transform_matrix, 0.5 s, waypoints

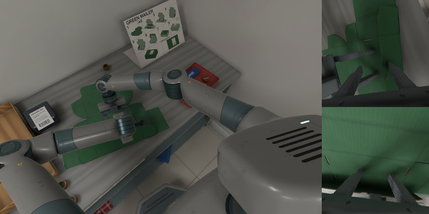R 574 41 19, -50 7 -86, -13 -99 0, 80. L 543 43 68, 41 -5 -91, -90 13 -41, 79. Base. Camera 127 155 961, 41 -34 -85, -54 -84 7
right matrix: 0.855 -0.134 -0.500 0.574 -0.115 -0.991 0.070 0.041 -0.505 -0.002 -0.863 0.019; gripper: 0.080
left matrix: -0.138 -0.902 0.410 0.543 -0.990 0.128 -0.053 0.043 -0.005 -0.413 -0.911 0.068; gripper: 0.079
base: 0.000 0.000 0.000

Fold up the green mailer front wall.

right matrix: 0.860 -0.127 -0.494 0.573 -0.105 -0.992 0.073 0.041 -0.499 -0.012 -0.866 0.011
left matrix: -0.139 -0.893 0.428 0.557 -0.990 0.126 -0.058 0.042 -0.002 -0.432 -0.902 0.042; gripper: 0.080
base: -0.001 0.000 0.001
